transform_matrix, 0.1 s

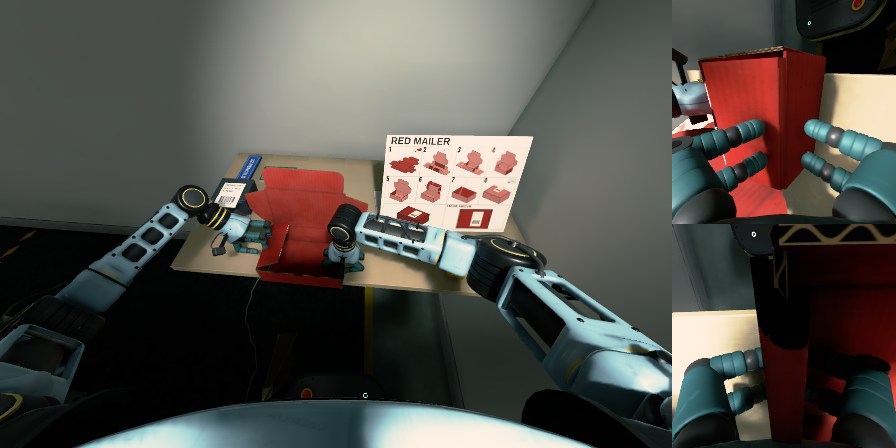R 445 -21 -7, 1 0 -100, 12 99 0, 3, tips 19 -9 108, 19 10 106, -19 11 107, -19 -8 108. L 473 201 68, -8 -66 -75, 9 74 -66, 33, tips 19 26 110, 19 -24 109, -19 -24 109, -19 25 109. Base. Head 0 52. Camera 125 2 617, 62 0 -79, 0 -100 0
right matrix: -0.993 0.117 0.008 0.445 0.117 0.993 -0.004 -0.021 -0.008 -0.003 -1.000 -0.007; gripper: 0.003; thumb: 0.019 -0.009 0.108; index: 0.019 0.010 0.106; middle: -0.019 0.011 0.107; ring: -0.019 -0.008 0.108
left matrix: -0.993 0.087 -0.076 0.473 0.116 0.742 -0.660 0.201 -0.001 -0.664 -0.748 0.068; gripper: 0.033; thumb: 0.019 0.026 0.110; index: 0.019 -0.024 0.109; middle: -0.019 -0.024 0.109; ring: -0.019 0.025 0.109
base: 0.000 0.000 0.000
head: 0.001 0.908

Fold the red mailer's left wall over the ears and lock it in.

right matrix: -0.993 0.119 0.003 0.446 0.119 0.993 -0.013 -0.022 -0.004 -0.012 -1.000 -0.016; gripper: 0.000; thumb: 0.019 0.002 0.098; index: 0.019 -0.004 0.094; middle: -0.019 -0.004 0.094; ring: -0.019 0.008 0.092
left matrix: -0.993 0.097 -0.064 0.473 0.116 0.847 -0.518 0.187 0.004 -0.522 -0.853 0.055; gripper: 0.035; thumb: 0.019 0.025 0.110; index: 0.019 -0.026 0.110; middle: -0.019 -0.026 0.110; ring: -0.019 0.026 0.109
